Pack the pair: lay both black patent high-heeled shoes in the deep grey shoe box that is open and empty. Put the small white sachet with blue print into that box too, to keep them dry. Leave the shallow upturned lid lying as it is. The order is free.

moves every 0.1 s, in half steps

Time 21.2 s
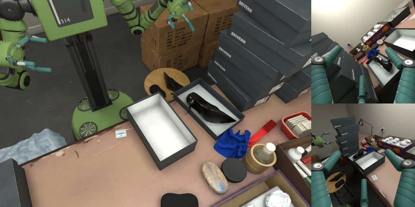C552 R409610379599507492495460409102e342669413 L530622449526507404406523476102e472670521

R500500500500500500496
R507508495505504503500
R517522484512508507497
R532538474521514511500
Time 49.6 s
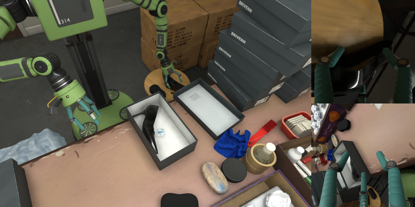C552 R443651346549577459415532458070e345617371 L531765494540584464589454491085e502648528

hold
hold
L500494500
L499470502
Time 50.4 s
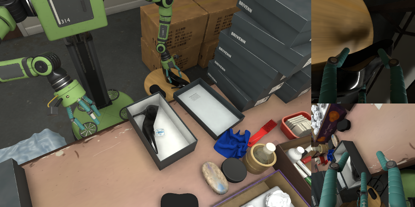C552 R443651346549577459415532458070e345617371 L531749495540584464588454491074e510635531

R500500500 L495414502
L496448498
L499476497498500499500
L500492500
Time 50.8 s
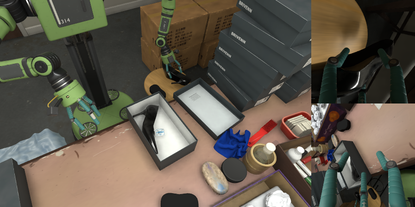C552 R443651346549577459415532458070e345617371 L530740495540584464588454491074e515624531

hold
hold
hold
L491476484495502497500
L480450469490506493500
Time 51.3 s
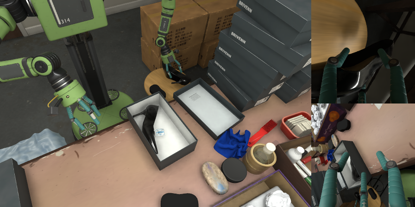C552 R443651346549577459415532458070e345617371 L530740495540584463588454491074e515624531

L469420447485508490500
L465400434482510486500
L464390424481510485500
L469386418482512486500
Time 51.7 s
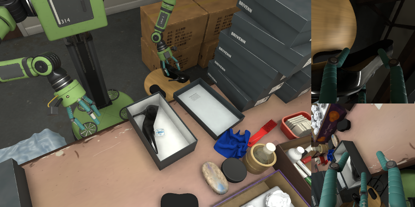C552 R443651346549577459415532458070e345617371 L525725485544577454584447492074e518616530

L476388414483512484500
L483388409485510485500
L491392407490508485500
L500392402493508487500
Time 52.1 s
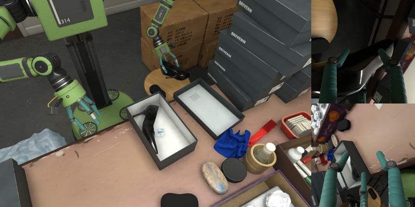C552 R443651346549577459415532458070e345617371 L521706470547569445579440491074e521607527

L510398401498506487500
L521402398500506487500
L533410395504502488500
L541416393507502488500
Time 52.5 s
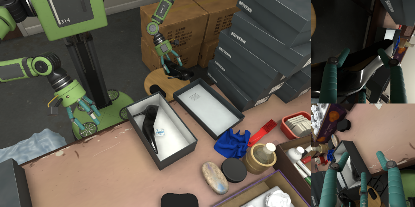C552 R443651346549577459415532458070e345617371 L524690454550566444574434489074e522600524

L543422389509502491500
L539430385510502494500
L529438377510502498500e493618487
L516446373509502500500e492648460
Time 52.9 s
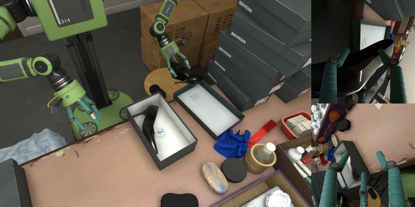C552 R443651346549577459415532458070e345617371 L531678435553567449572432485074e522609524

L504452366507506504500e490652422
L491458364508508506500
L482464361507508508500
L473468361506508510500
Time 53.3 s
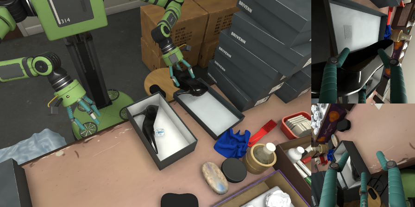C552 R443651346549577459415532458070e345617371 L531671412549572451574436479074e520633508

L465474361504508514500
L461478361503508515500
L456482363503508515500
L452486365502508517500
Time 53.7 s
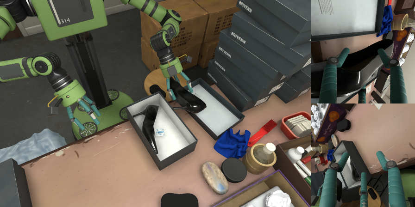C552 R443651346549577459415532458070e345617371 L525668389541578452578443474074e516642483

L448488368500508516500
L448492372499508518500
L455492394500506513500
L467494419499504511500
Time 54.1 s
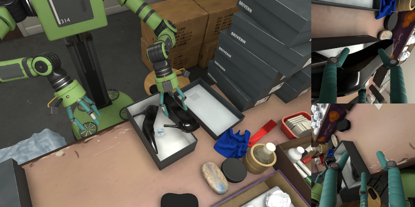C552 R443651346549577459415532458070e346617371 L516666368530582451582451469074e509641461

L480496453499502506500
hold
hold
hold
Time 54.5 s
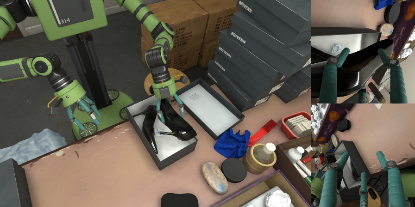C552 R443651346549577459415532458070e345617371 L514666362528583451583454468074e506640456

hold
hold
hold
L499516502502508501504
L499534502502514501500
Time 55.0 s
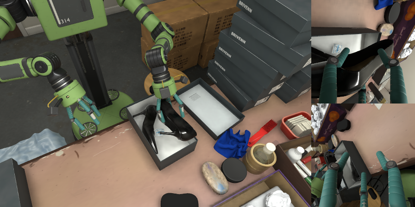C552 R443651346549577459415532458070e345617371 L514666362527583451583454468074e506640456

L499562502502514501500
L502578501
L499590502
L499588502
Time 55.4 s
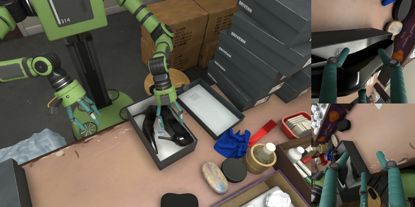C552 R443651346549577459415532458070e345617371 L514678362524583450581454462074e505644459

L499578502
L500562500
L500548500
L499540502
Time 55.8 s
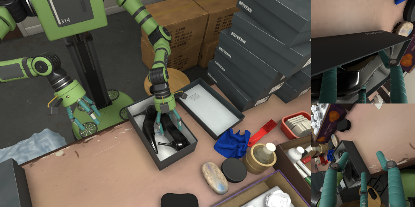C552 R443651346549577459415532458070e345617371 L514690362524583450581454462074e503648460

L499526502
L500512500500500500511
hold
hold
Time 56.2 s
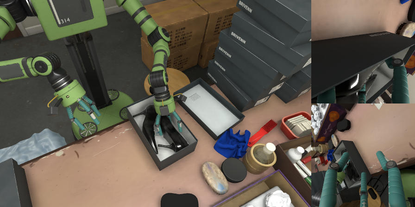C552 R443651346549577459415532458070e345617371 L514693362524583450581454462086e502649460

hold
hold
hold
L494474511
L491446518
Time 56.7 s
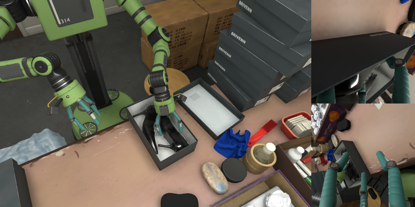C552 R443651346549577459415532458070e345617371 L513693362524583450581454462086e502649461

L489418526
L489404526
L490388522
L490374519502500501506
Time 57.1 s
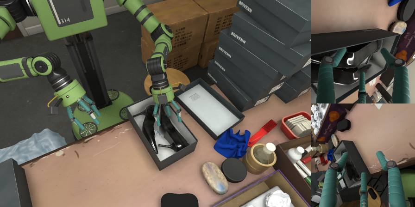C552 R443651346549577459415532458070e345617371 L512678366524583450580454462086e506646463

L485370533
L477376547502500501509
L475400555
L477426551
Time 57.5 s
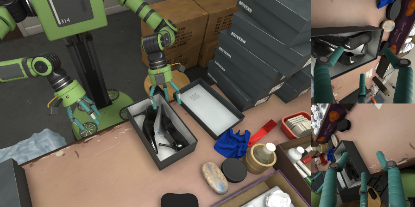C552 R443651346549577459415532458070e345617371 L508657373524583450581454462095e510640463

L485458533
hold
L497496505
hold
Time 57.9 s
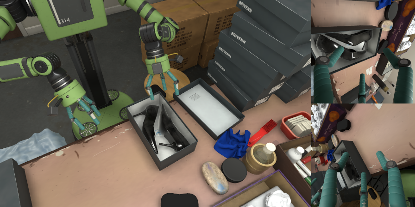C552 R443651346549577459415532458070e345617371 L506652377523583450581455462095e512639463

hold
hold
L500500500
hold
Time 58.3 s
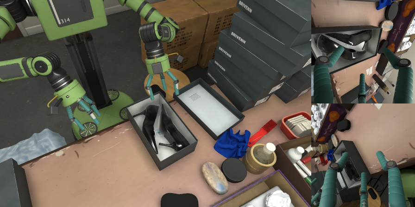C552 R443651346549577459415532458070e345617371 L506652377523584450581455462095e512639464

hold
hold
hold
hold
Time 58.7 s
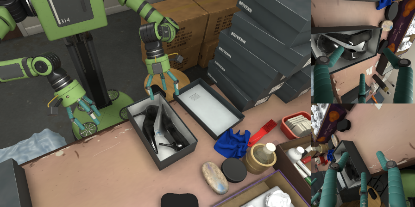C552 R443651346549577459415532458070e345617371 L506652377523584450581455462095e512639463

done
